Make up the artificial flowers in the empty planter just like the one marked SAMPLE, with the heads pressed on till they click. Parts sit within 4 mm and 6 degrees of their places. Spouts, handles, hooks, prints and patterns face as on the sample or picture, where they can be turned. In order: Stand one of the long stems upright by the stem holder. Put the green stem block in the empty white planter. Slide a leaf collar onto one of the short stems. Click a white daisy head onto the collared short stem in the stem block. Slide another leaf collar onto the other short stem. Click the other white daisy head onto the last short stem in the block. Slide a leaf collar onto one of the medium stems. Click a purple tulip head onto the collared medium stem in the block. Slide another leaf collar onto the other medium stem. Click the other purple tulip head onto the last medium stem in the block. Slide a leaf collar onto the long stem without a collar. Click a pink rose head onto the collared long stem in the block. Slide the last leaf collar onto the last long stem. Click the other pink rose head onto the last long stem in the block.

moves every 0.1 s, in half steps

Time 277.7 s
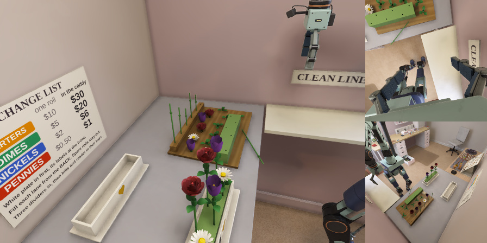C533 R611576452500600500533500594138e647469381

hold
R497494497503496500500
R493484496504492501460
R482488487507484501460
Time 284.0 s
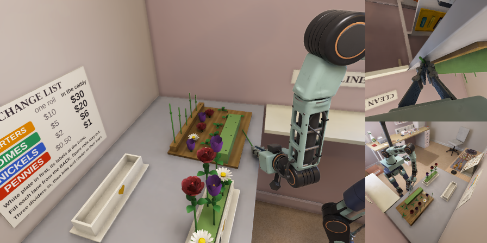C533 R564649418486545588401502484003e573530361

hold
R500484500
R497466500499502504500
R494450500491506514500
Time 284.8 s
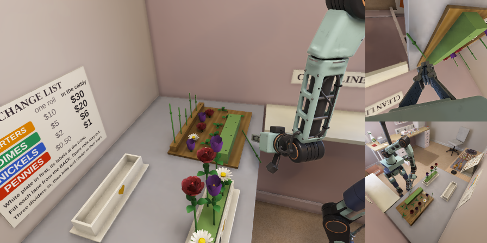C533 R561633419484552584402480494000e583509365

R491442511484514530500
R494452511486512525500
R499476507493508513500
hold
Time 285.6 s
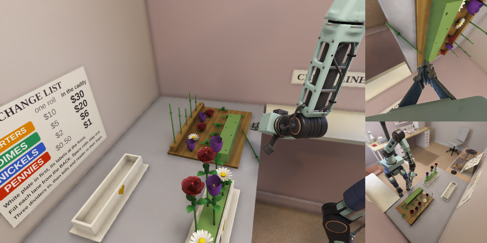C533 R561623421482556581407464504000e592498369

R503514500509496486500
R503534497511494480500
R501544499514492475500
R504546499516490473500
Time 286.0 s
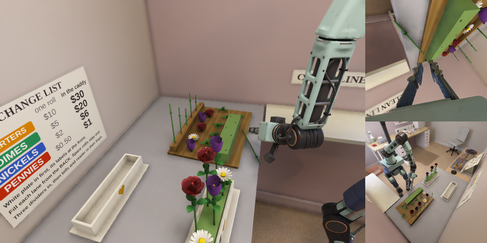C533 R561629421486552584402478498022e585506366

R501544499514492475500
R501542499513492476500
R499538499509494480500
R501534499507496485500
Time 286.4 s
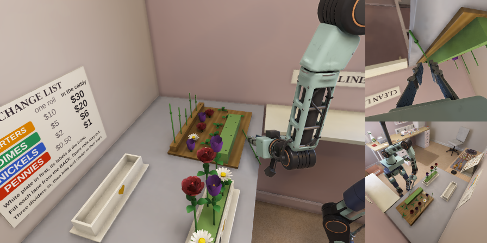C533 R561638421490546588400496491022e578518363

R500526500504498490500
R500520500
R499510499
R501502499500498500500
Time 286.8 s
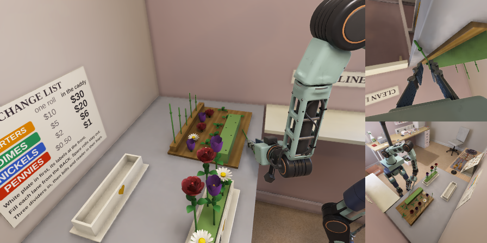C533 R562642421492545589401501490022e576524362

hold
R500500500500500500500
hold
hold
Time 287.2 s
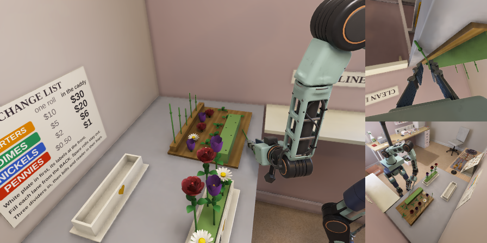C533 R562642421491545589401501489022e576524362

hold
R499508501
R499518501
R499526501
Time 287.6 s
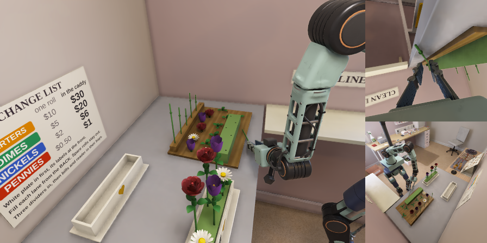C533 R561645421491545589401501490022e575525362

R499528501
R500522500
R500514500
R500506500
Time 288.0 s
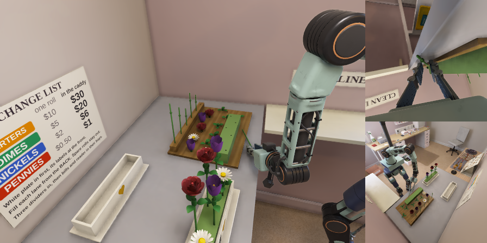C533 R561649421491544589401501489022e573530361

hold
hold
R500500500500500500478
hold
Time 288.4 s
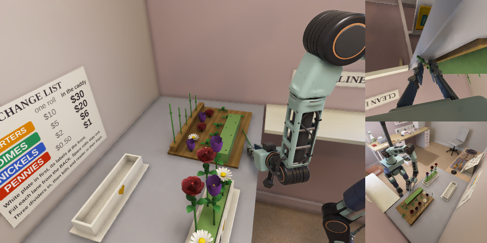C533 R561649421491545589401501489015e573530361

hold
hold
hold
hold
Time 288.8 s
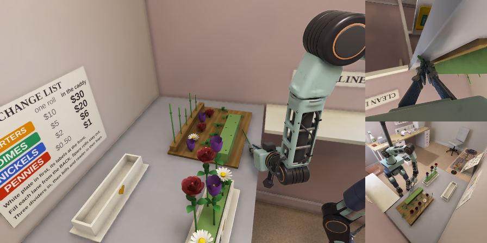C533 R561649421491545589401501489003e573530361

hold
hold
R500484500
R500466500499502504500
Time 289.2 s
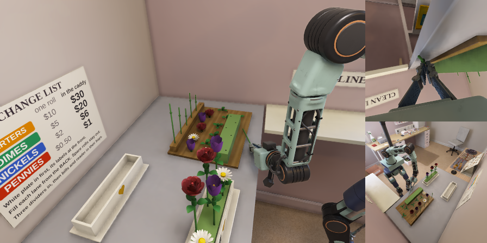C533 R561647421491545589401501489003e574529361

R496446501493506513500
R493434504488508523500e534422526
R491426508487510527500
R493422513486514528500
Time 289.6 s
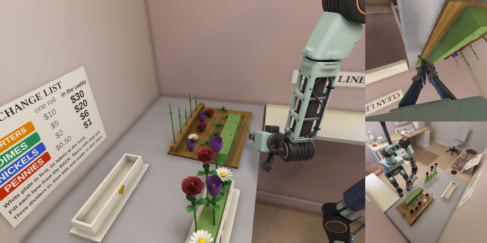C533 R560632422488550586401483497003e581513366

R494424517484514530500
R496430521484514530500
R496434527484514530500
R497440528483516528500
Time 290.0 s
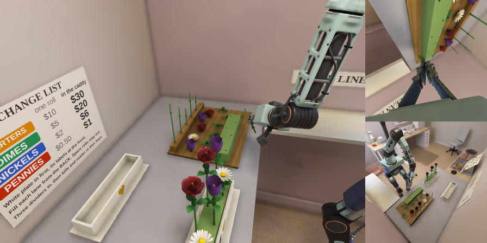C533 R559617427485558580408462510003e594495371

R497442531483516528500
R498446533484516527500
R500450534484516527500
R501454535484516527500
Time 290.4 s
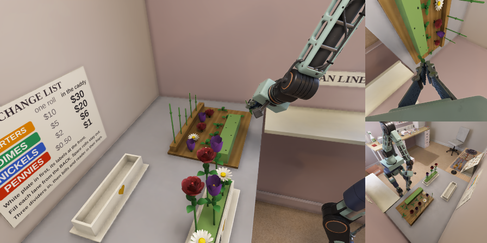C533 R559606434482564575420446527003e608484375

R502456540483518528500
R502460540481518527500
R502462540483518525500
R502464540481518524500
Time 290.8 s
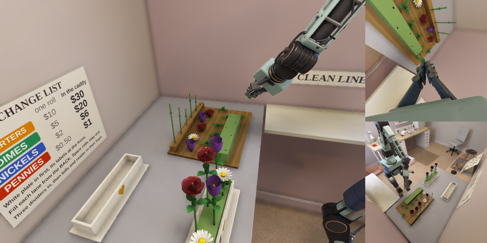C533 R560597442479570569437437545003e620477377

R504466538481518524500
R505468540481520524500
R505470540481520524500
R504472541480520522500
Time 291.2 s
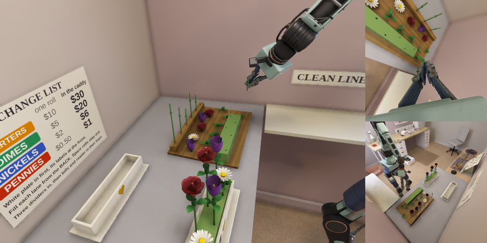C533 R560591451476575562457435562003e629474379

R507472541480520522500
R507472541480520522500
R508474540481520521500
R508478543480520520500
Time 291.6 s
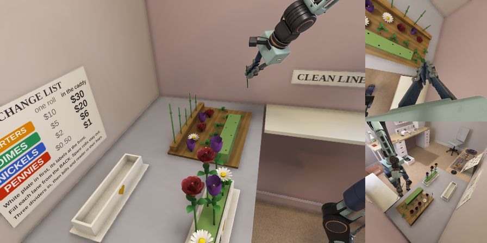C533 R562585460472579554478440577003e635472381

R508480543480522520500
R509480544479522521500
R511482543477522520500
R511482543479522518500
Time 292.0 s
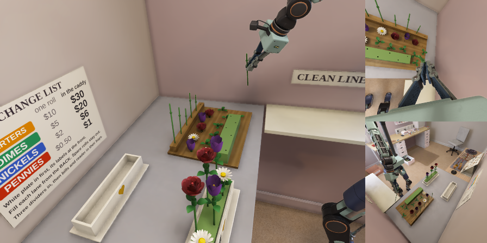C533 R564581470468583547501451587003e640473388

R512484541479522518500
R512486541479522518500
R514488543477524517500
R512490544477524517500
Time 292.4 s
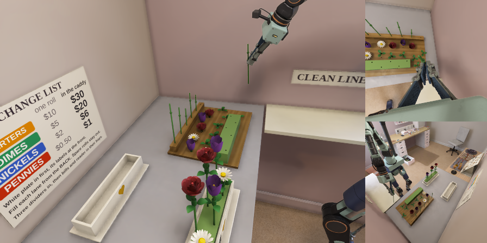C533 R567578479465585539522467592003e645474395

R512490544477522517500
R515490544477524517500
R515494541477524514500
R514496540479522513500
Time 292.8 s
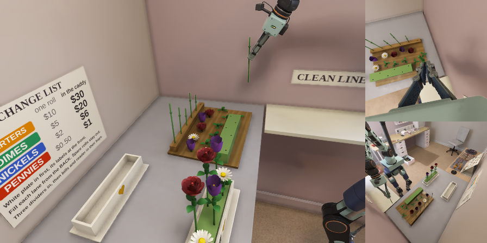C533 R570576488461587530541487590003e648478404

R512498535482518510500
R512498527484516510500
R507500518489512506500
R504500513494508503500
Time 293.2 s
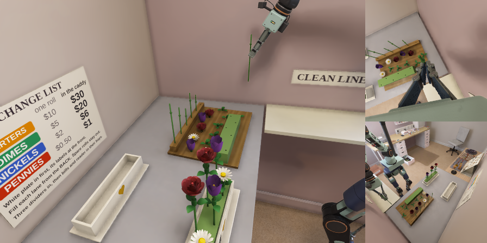C533 R573576493459588525551499586003e649481410

R503500506
hold
R500500500500500500500
hold
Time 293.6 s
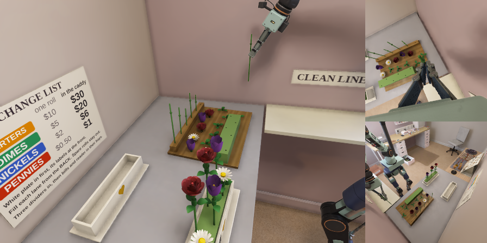C533 R573576494459588525552500586003e649481410

hold
B506503500
B517508500
B529514500
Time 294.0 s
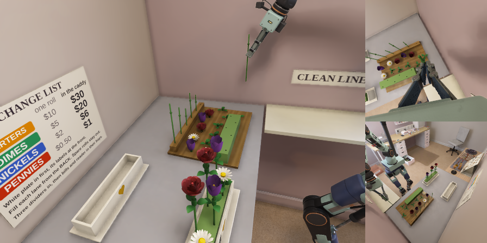C533 R568575493459587525552500586003e646481410

R496502499499500499500 B539519500
B548523500
B553525500
B556527500
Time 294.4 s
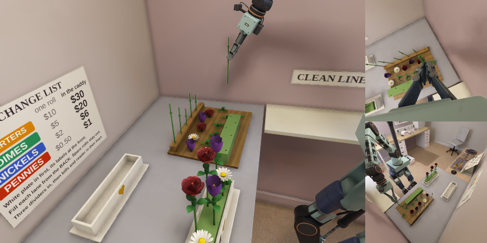C533 R545575491459588525552500586003e625481408

B556527500
B553525500
B549523501
B542520501
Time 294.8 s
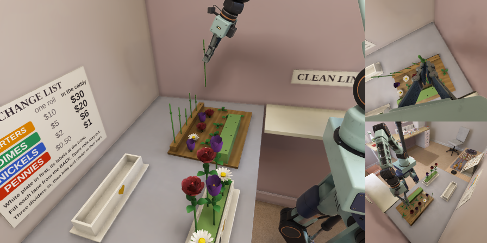C533 R519576488459588525551500586003e599481405

B532516500
B521510500
R504498501 B510505500
hold
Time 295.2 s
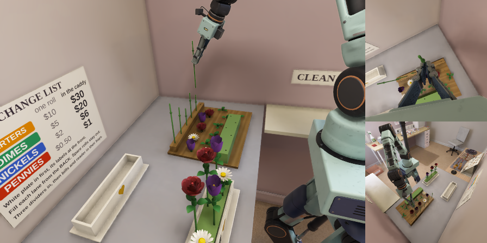C533 R510576487459588525552500586003e587481403

hold
hold
hold
hold
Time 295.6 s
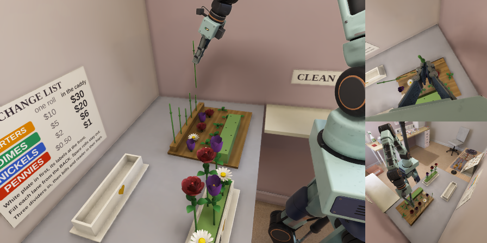C533 R511576487459588525551500586003e588481403

hold
R503496511
R505496526
R511518545501500501500
R514546562
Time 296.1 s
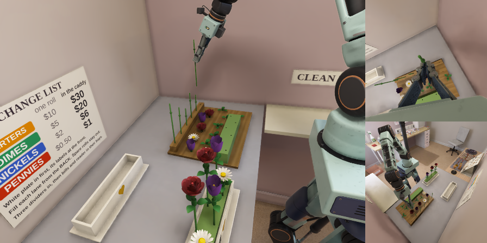C533 R512576492459588525551500586003e587484407

R515568567503500503500
R515578561
R514584548504502501500
R511584537
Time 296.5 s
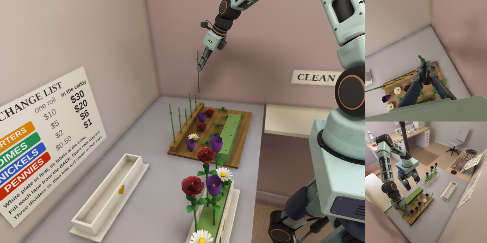C533 R515593505458587526552500586003e588494420

R507574521504500501500
R503560509
R500544500
R500528500
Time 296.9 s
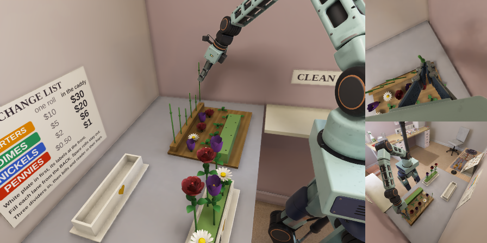C533 R516607508457586527551499586003e588501426

hold
R501502499
hold
R500500500
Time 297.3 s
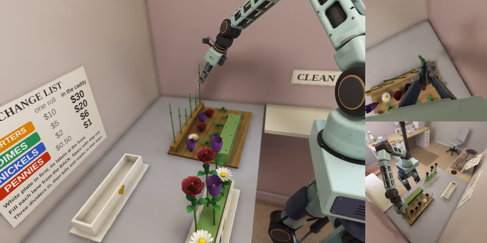C533 R516608508457586527552498586003e588502426

hold
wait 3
R501504499
R501506499
R500508500
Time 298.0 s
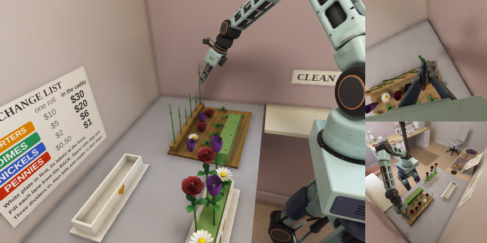C533 R516609507457586527552498586003e588502426

R500508500501500499500
R500508500
R500510500
R500512500
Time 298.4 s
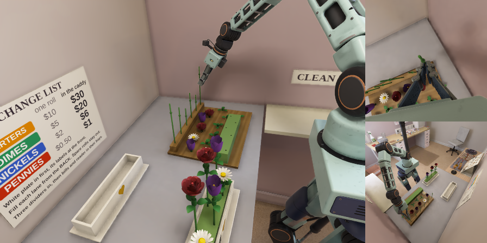C533 R516611508458586528552498586003e587503427

R500512500
R500510500
R500510500
R500510500
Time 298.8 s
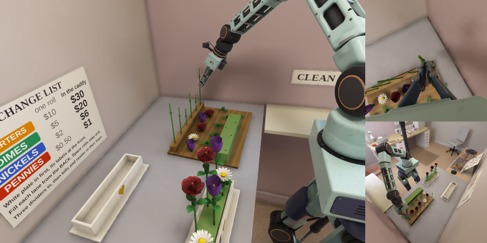C533 R516613508458586528552498586003e587504428

R500510500
R500510500
R500510500
R500512500
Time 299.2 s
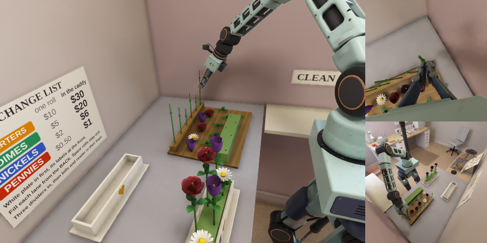C533 R516616507458586528552498586003e587505429

R500512500
R500510500
R500508500
hold
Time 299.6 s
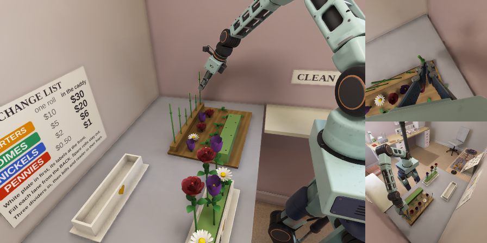C533 R516617507457586528552498586003e587506429

hold
R500500500
R500500500500500500516
hold
hold
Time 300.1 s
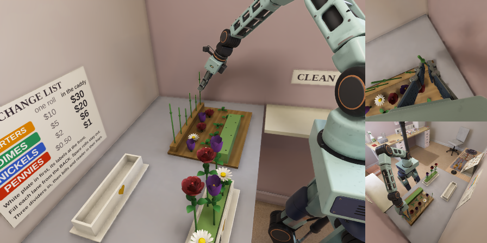C533 R516617507457586528552498586018e587506429

R499498501
hold
hold
hold
R506486497500496497500
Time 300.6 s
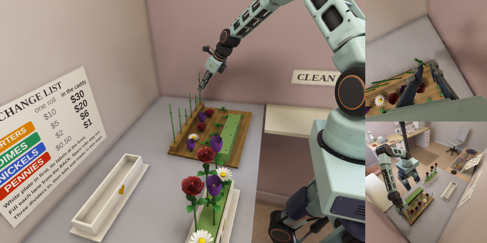C533 R516617508457586528552498586022e587506429

R513472490501492496540
R530468479504484490540
R547474468506476486540
R551480461504472484539
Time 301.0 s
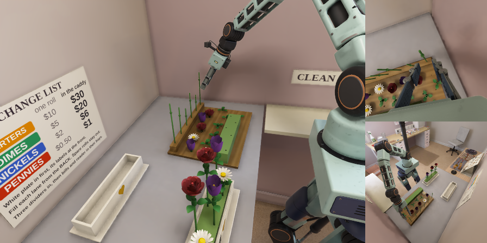C533 R522611503460588526541492591046e591500425

R548486458504468484500
R544492457506466483500
R539496457506468483500
R534500455503468483500
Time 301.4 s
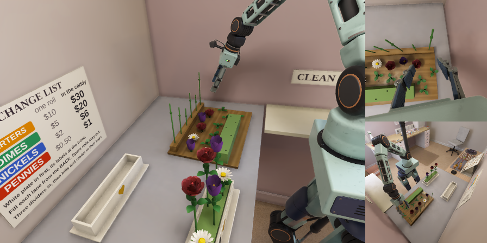C533 R532609494466592521516484597072e596494420

R532502455502466484500
R529502458503466486500
R526502455503466486500
R522504454500468486500
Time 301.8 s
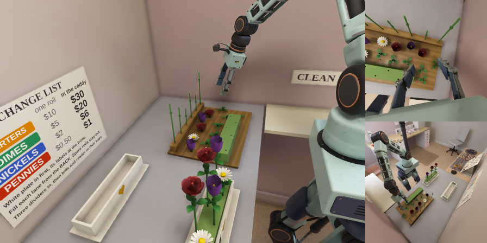C533 R538609484472595515489481598072e599490416

R519506454500466486500
R519508454500466486500
R516508453500466489500
R512510452500466489500
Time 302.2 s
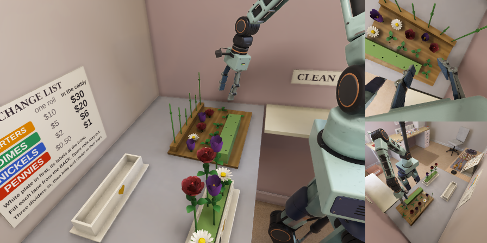C533 R542611473478597509463483591072e600488413

R510512451499466487500
R506512449497464489500
R503512449499464490500
R503514449499466490500
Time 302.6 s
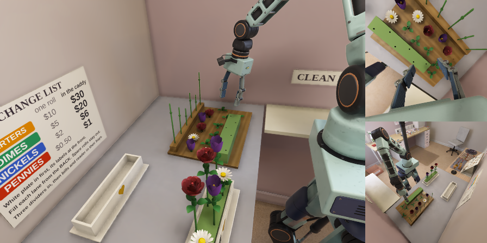C533 R544613462484599503439488578072e599486411

R498516446497466491500
R493520445494464491500
R492522443494464491500e493508510
R489526443494466491500
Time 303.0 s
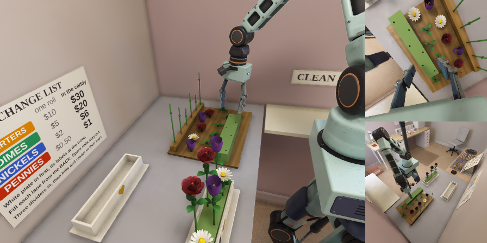C533 R542617450491600497419494559072e597487412

R486530443496468493500
R486534452496472496500
R488536462496476496500
R492532480497484497500
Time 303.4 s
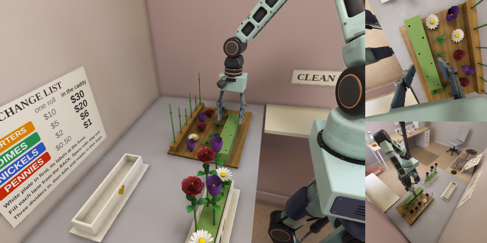C533 R539624440496600493408499540072e593489415

R496524493
R499514499500498500500
hold
R500500500
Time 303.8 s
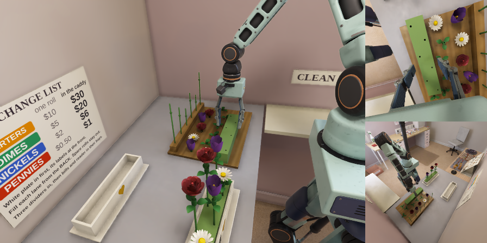C533 R539628439497600492407500537072e591491417

hold
hold
hold
R500510500
R499522499
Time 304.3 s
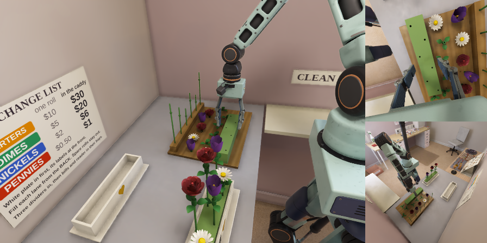C533 R539629439497600492407500537072e591492418

R499532499
R500532500
R500526500
R501518501
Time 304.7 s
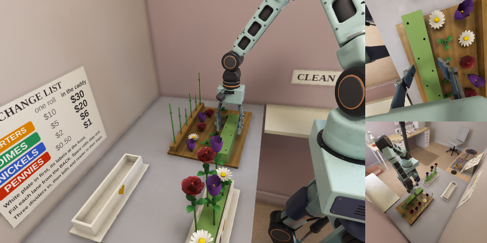C533 R539636439497600492407500537072e588495421

R500510500
hold
hold
R501500499500498500476
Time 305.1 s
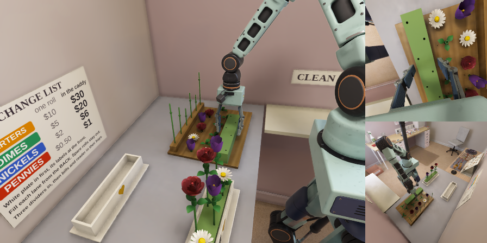C533 R539636439497600492407500537072e588496421

hold
R500500500500500500500
hold
hold
